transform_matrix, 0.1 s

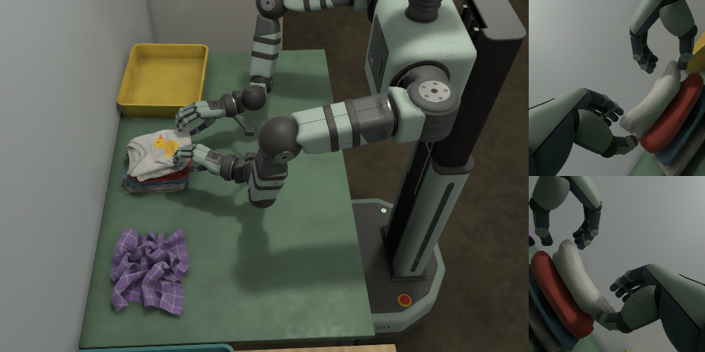R 596 -52 887, 75 18 -63, 57 29 77, 34, tips 12 16 104, 18 63 105, 4 63 105, -10 63 102. L 595 62 884, 75 -21 -63, -57 29 -77, 35, tips 13 -16 104, 17 -63 106, 3 -63 105, -10 -63 102. Base. Camera 431 934 1920, -3 -62 -79, -100 5 -1
right matrix: -0.322 0.573 0.754 0.596 0.941 0.285 0.185 -0.052 -0.109 0.769 -0.630 0.887; gripper: 0.034; thumb: 0.012 0.016 0.104; index: 0.018 0.063 0.105; middle: 0.004 0.063 0.105; ring: -0.010 0.063 0.102
left matrix: -0.345 -0.569 0.747 0.595 -0.933 0.293 -0.208 0.062 -0.100 -0.769 -0.632 0.884; gripper: 0.035; thumb: 0.013 -0.016 0.104; index: 0.017 -0.063 0.106; middle: 0.003 -0.063 0.105; ring: -0.010 -0.063 0.102
base: 0.000 0.000 0.000

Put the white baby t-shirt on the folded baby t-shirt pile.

right matrix: -0.325 0.593 0.737 0.578 0.941 0.284 0.186 -0.053 -0.099 0.753 -0.650 0.888; gripper: 0.035; thumb: 0.012 0.015 0.105; middle: 0.003 0.063 0.106
left matrix: -0.356 -0.587 0.727 0.577 -0.930 0.299 -0.214 0.064 -0.092 -0.752 -0.652 0.885; gripper: 0.034; thumb: 0.012 -0.016 0.104; index: 0.017 -0.064 0.105
